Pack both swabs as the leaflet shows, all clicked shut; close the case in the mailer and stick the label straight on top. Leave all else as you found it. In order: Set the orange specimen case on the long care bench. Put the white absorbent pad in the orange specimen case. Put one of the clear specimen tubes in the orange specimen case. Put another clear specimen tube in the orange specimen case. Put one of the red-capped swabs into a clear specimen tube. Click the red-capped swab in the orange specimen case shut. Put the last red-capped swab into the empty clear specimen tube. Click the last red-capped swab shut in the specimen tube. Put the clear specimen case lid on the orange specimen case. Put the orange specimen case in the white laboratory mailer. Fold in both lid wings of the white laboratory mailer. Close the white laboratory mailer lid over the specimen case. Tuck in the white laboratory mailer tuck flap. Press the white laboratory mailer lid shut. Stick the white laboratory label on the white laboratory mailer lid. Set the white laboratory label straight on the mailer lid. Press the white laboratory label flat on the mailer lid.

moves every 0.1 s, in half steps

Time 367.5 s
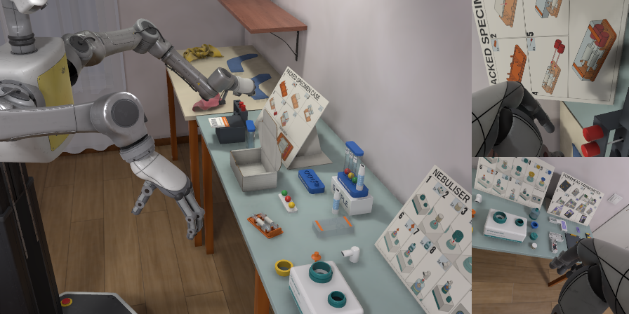C528 R467640453483598505595517472104t509490633i525612635m506613635r489613631e367581425 L508697760494557582400500493016t515472634i517427635m507453580r489457571e409622720

L497530500
L497538500
L496542501
L496542501
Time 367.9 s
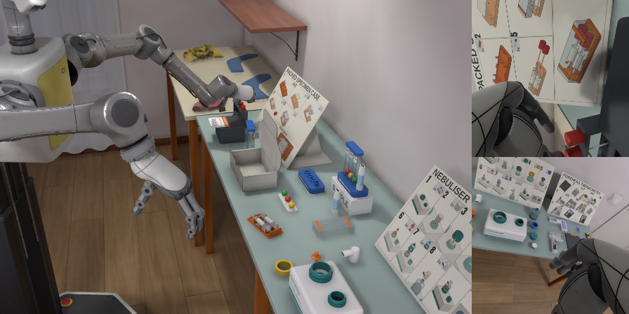C528 R467640453483598505595517472104t509490633i525612635m506613635r489613631e367581425 L508706760494557582400500493016t515472634i517427635m507453580r489457571e410628719

L496534501
L496526498
L499516498
L499510498
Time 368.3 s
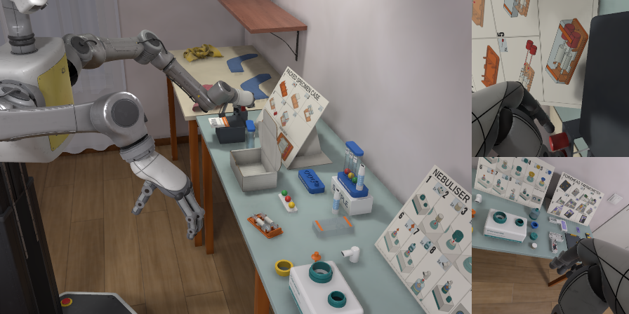C528 R467640453483598505595517472104t509490633i525612635m506613635r489613631e367581425 L508711760494557582400500493016t515472634i517427635m507453580r489457571e411632718

hold
L497500500
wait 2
Li499502500
Lt501496500i500505500
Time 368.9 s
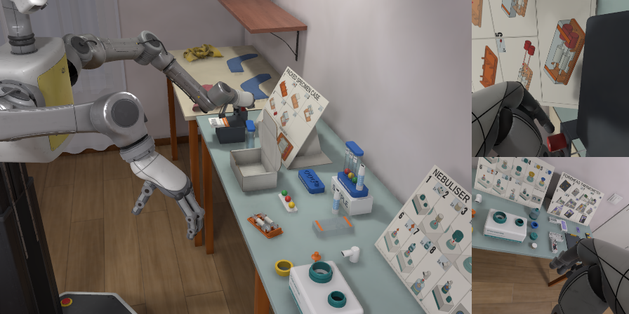C528 R467640453483598505595517472104t509490633i525612635m506613635r489613631e367581425 L507712760494557582400500493016t515472634i516427636m507453580r489457571e412633717

Li500505500
Li500506500
Lt500497500i500505500
Li500506500
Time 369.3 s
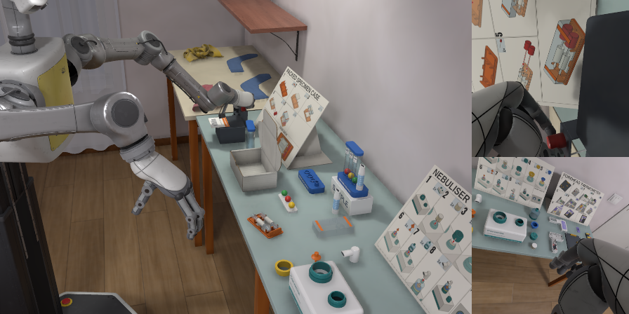C528 R467640453483598505595517472104t509490633i525612635m506613635r489613631e367581425 L507712760494557582400500493008t516468634i517434636m507453580r489457571e412633717

Lt500500501
Lt500494498i501508497m500500499
Lt501485495i502515494m500500497r500500497
Lt502477492i503519492m500500496
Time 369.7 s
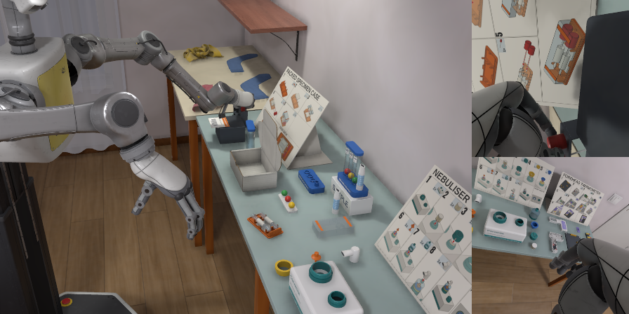C528 R467640453483598505595517472104t509490633i525612635m506613635r489613631e367581425 L507712760494557582400500493007t516467634i517437635m507453578r489457569e412633717

Lt502478493r500500497
Lt502479493i503519493m500500497r500500497
Lt502479493m500500497r500500497
Lt502479493m500500497r500500497
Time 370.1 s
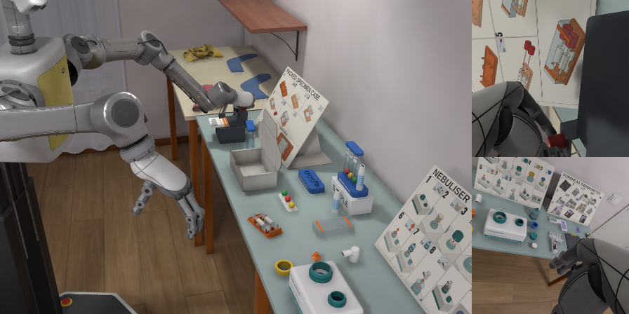C528 R467640453483598505595517472104t509490633i525612635m506613635r489613631e367581425 L507712760494557582400500493006t516466634i517436635m507453575r489457566e412633717

Lt502479493m500500497r500499497
Lt502479493m500500497r500499497
Ri499500500m500493500r500498500 Lt502479493m500500497r500499497
Ri496500500m499472494r499479500 Lt502479493m500500497r500499498
Ri493500500m499446474r499445485 Lt502479493m500500497
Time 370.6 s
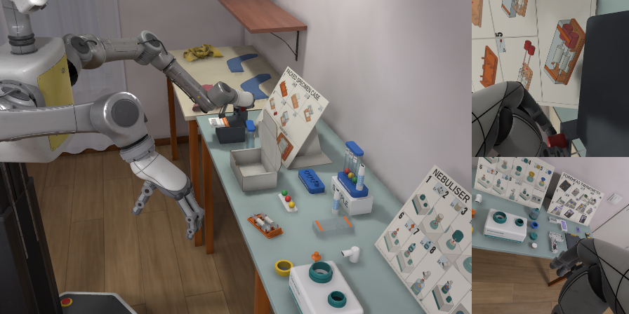C528 R467640453483598505595517472101t509490633i523612635m506602634r488607632e367581425 L507712760494557582400500493006t516466634i517436635m507452570r489455561e412633717

Ri493500500m500445451r500437458 Lt502479493m500499498r500498499
Rr501456444 Lt502479493m500499498
Rr502485457 Lt502479493
Rm501498492r501498481 Lt502479493
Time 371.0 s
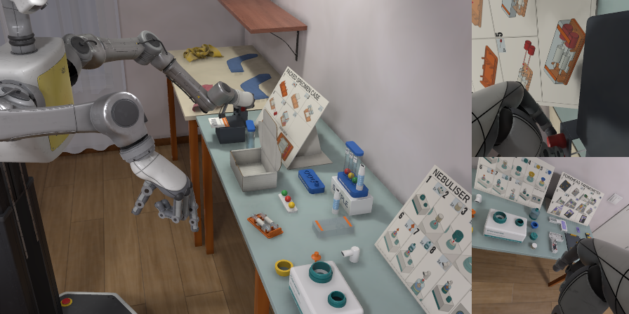C528 R467640453483598505595517472074t509490633i517612634m506548588r488543583e367581425 L507712760494557582400500493007t516466634i517436635m507451568r489454560e412633717

Rm501500494r501500494 Lt502479493
Rr500500498 Lt502479493
Rm500500497 Lt502480493
Lt502480493
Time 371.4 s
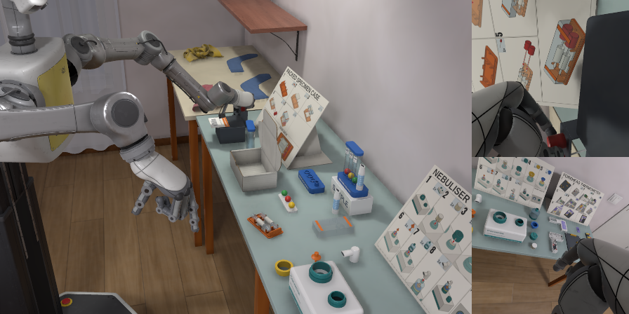C528 R467640453483598505595517472074t509490633i517612634m507547581r489543571e367581425 L507712760494557582400500493007t516466634i517436635m507451568r489454560e412633717

Lt502479493
Lt502480493
Lt502480493i504520492
Lt502480493
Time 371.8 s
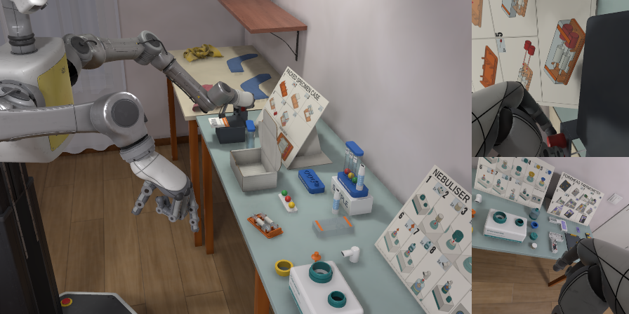C528 R467640453483598505595517472074t509490633i517612634m507547580r489543571e367581425 L507712760494557582400500493006t516466634i518436636m507451568r489454560e412633717

Lt502480493
Lt502480494
Lt502480494
Lt502480494
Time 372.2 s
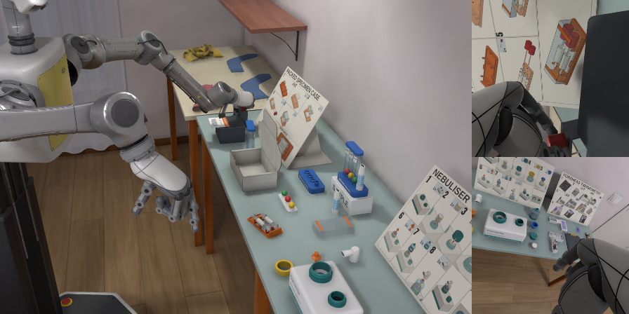C528 R467640453483598505595517472074t509490633i517612634m507547580r489543571e367581425 L508712760494557582400500493006t516466634i519436636m507451568r489454560e412633717

R501502504t501505501i500492502 L497496500t503480493
R508512514502496499500t501508501i499489502 L497492500t503480493
R519526530504492499500t502511501i500487501 L498480501
R533540550506488498500t502511500i500489500 L498466501e501474504
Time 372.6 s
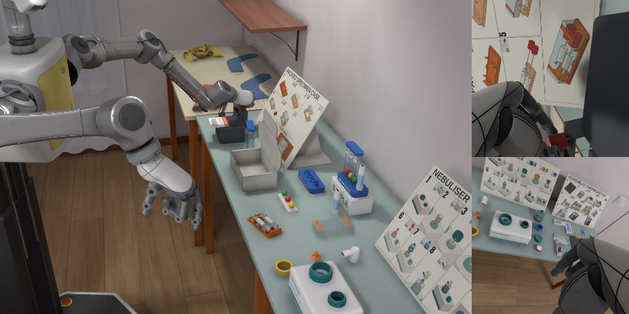C528 R470644457483598506596518476057t510500634i516599636m507547580r489543571e370583424 L507710761494557582400500493006t516466634i519436636m507451568r489454560e411632718

R542552566508486497500t501509500i500491500 L497450500
R548560574510484497500t502509500i500491500 L499436498
R549562575512482496500t502509500i500490500e580546502 L499428498
R551564577512482496500t502510500i500491500 L497420500
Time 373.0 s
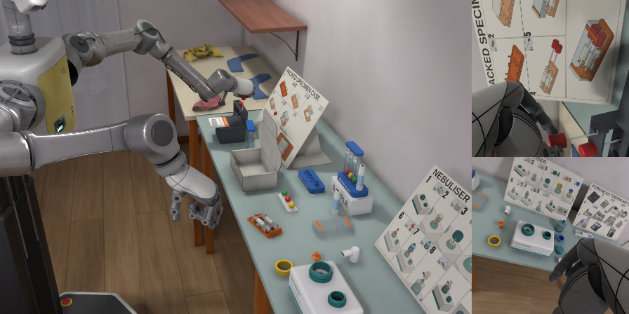C528 R481656473483598511598518489039t512512634i516587636m507547580r489543571e385592424 L507697760494558582400500493006t516466634i519436636m507451568r489454560e409623720

R551562577511482495500t502509500i500491500 L497422500
R549562575511482495500t502509500i500490500 L499414498499498498500t504479493i502521492
R549562575511482495500t501508500i500489500 L496426488494498499500t500489496
R549564575510482497500t501508500i500489500 L496438478488496497500t499508503i497491503m500502509r500503508
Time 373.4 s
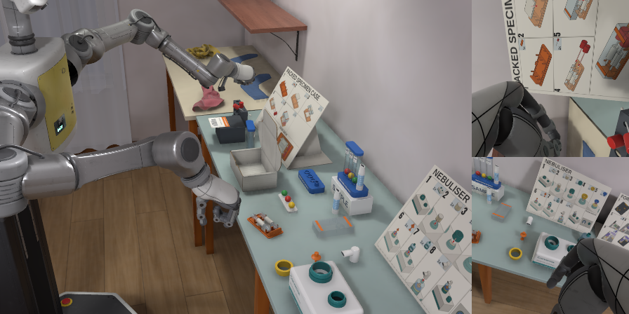C528 R491670490483597516599516504023t514522634i516575636m507547580r489543571e401603426 L507681759494560580400501492000t518457632i521446633m507452568r489454561e405614723

R553564577512482496500t501508500i500489499 L497450468480494492500t499505503i496494503m500502513r500503511e494464502
R553564577511484495500t501509500 L497460458471490491500t500502503i497497503
R552562576511484495500t502510500i501494500 L494468450469488491500t500497501i499502501
R544556567509484496500t500502499i500497499 L492474451471490491500t501495500i501505499
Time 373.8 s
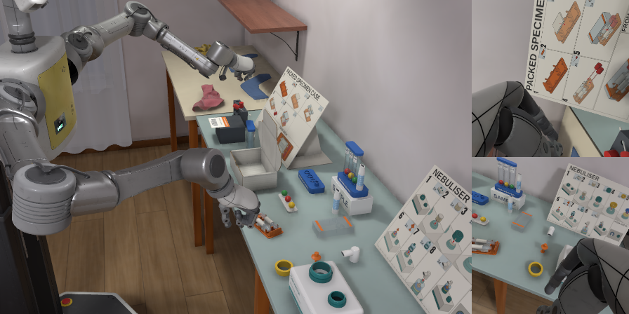C528 R502683507482596522597514517007t516533634i517565636m507547580r489543571e416616433 L507675750494574567401506485000t517459635i518442636m507453580r489457571e402607723

R524530537t501513496i503484495m500500498r500500498 L495484469482494496500t501494500
Rt500501500i500499500m500500501r500499500 L497492490t500497499i500504499
Rt500501501m500500501r500500501 Lt501489496i502512496m500500497r500500498
Rt499498502m500500501r500500501 Lt501488495i502514495r500500497
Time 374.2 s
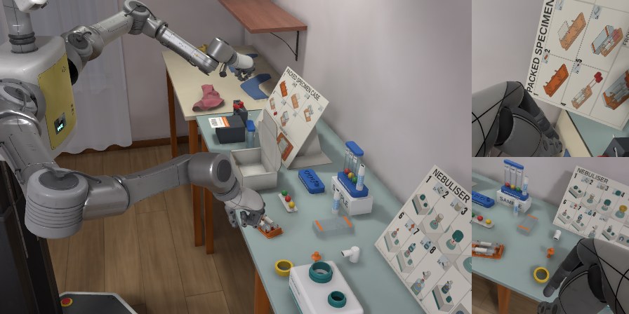C528 R504685509483596522597513520003t516536634i517562635m507547580r489543571e420620436 L507674747494578562402506483000t517457634i518445635m507453579r489456570e401605724

R499498498500500500500t500502500i500498500 Lt500496499i501505499m500500496r500500497
Rt501515495i502485494m500500497r500501497 L499500498499498498500t500499499i500502499m500500498
Rt500501500i499500500m499500500r500501500 L497502500499494496500t499506500i499493501m500500501r500500501
R497500500i499506501m500500501r500500501 L492506503499488491500t498513500i498481502m500500503r500500503
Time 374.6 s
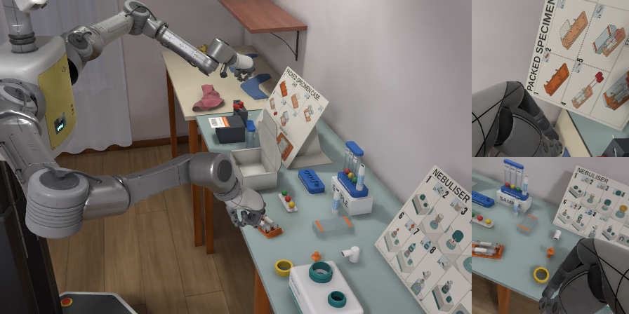C528 R504686509482596522597513520000t517541633i518557634m506547579r489544570e420620436 L507674747493578562402508480000t517460634i518442636m507453577r489457569e402606724

Rt499496502 L490512507498480487500t497515500i498482500m500500504
L489518508496474484500t498511500i499488499
Ri500501501 L490520510496472481500
L491520509495470479500t500501500
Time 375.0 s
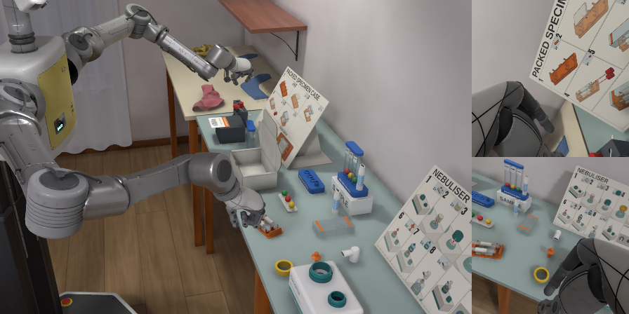C528 R504686510482596522597513520001t516538634i517563635m507547581r489544572e420621436 L505679749492581558409518462017t515473634i516426635m507453581r489456571e402609724

L490520510495470479500
L487520509495470479500
L489520508495470479500
L490520510496470481500
